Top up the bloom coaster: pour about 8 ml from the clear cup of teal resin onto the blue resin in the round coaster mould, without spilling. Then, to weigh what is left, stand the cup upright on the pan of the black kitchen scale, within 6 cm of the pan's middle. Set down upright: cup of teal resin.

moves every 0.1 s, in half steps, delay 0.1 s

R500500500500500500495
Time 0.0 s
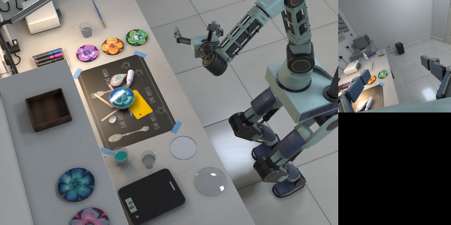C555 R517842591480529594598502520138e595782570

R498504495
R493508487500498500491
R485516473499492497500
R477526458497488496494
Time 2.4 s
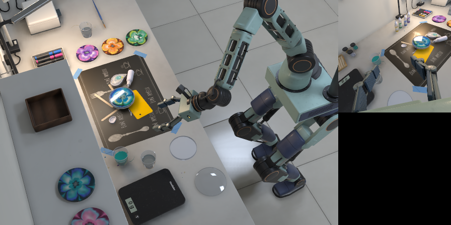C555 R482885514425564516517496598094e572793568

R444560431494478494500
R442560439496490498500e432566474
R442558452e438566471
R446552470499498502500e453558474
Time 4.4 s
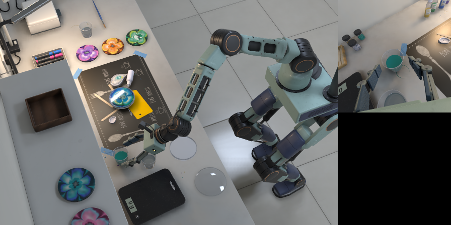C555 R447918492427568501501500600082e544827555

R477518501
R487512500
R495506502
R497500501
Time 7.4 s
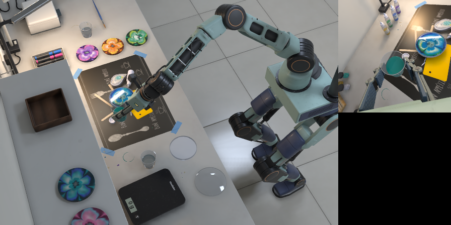C555 R442898532440579512544520588055e548816576

R499508581473518483500e500514571
R499512589476518482500e502518572
R500518580480510487500
R498524567484504491500
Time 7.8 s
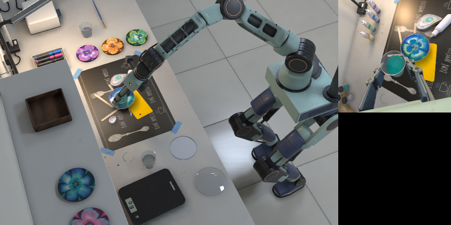C555 R442900550452588503558530576055e548819591

R498522545489502494500
R500516525495502497500
R500508509
hold
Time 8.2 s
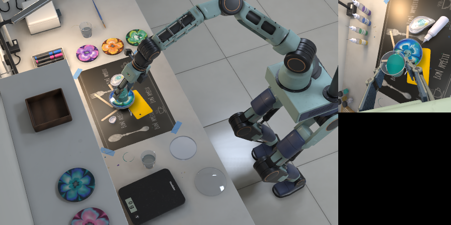C555 R441904559455589497560533573055e549822600

R500500500
hold
hold
R500508500489500496500
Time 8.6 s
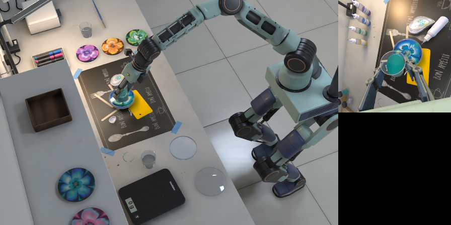C555 R441904559455589497560533573055e549822600

R502516501475500491500
R499518506469500490500
R500516504467500489500
R501514503466500488500
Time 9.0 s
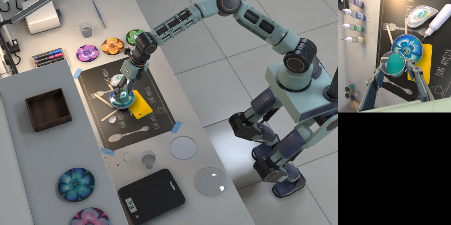C555 R441907560461590481563542566055e548828607

R498512504467500489500
R498506504474500490500
R498504504477500492500
R501500503482500495500
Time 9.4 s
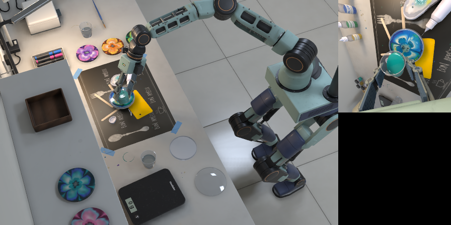C555 R441909560468586461567550555055e547839614

R500500504487500495500
R500498500492500498500
hold
hold
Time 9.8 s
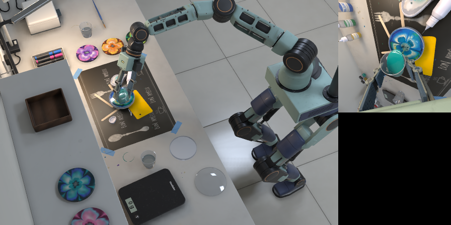C555 R441909561470583453568553551055e546844616

R500500500502500501500
R500500500508500502500
R501500498515500506500
R500498496525500509500e504466484
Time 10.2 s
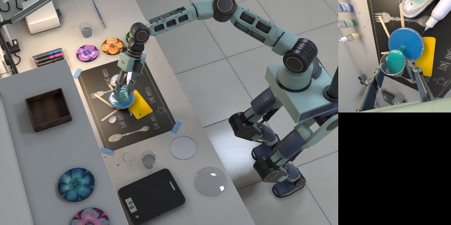C555 R441909561469585457567552553055e547843616

R503496495531500510500
R501494494534500512500
R502494496534500512500
R501494498533500511500
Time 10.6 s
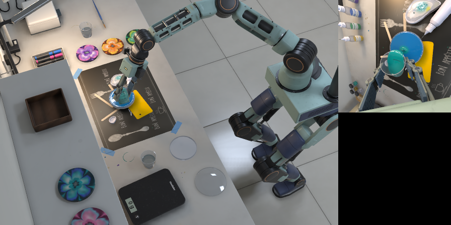C555 R441909560462590477563543564055e548833611

R500492500531500510500
R501492498530500512500
R500494500530500512500
R500492500529500509500
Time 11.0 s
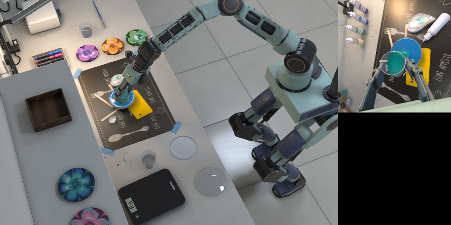C555 R442907560454589498560532573055e549823601

R500490500529500509500
R499488502530500512500
R501486503528500511500e500484459
R501486503529500509500e499490461
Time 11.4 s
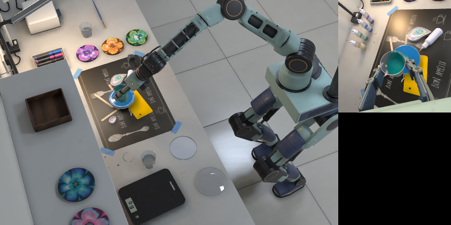C555 R441906560448584515558521579055e549817590

R500488504529500509500
R497488501530500512500
R498490504528500511500
R500494504521500507500
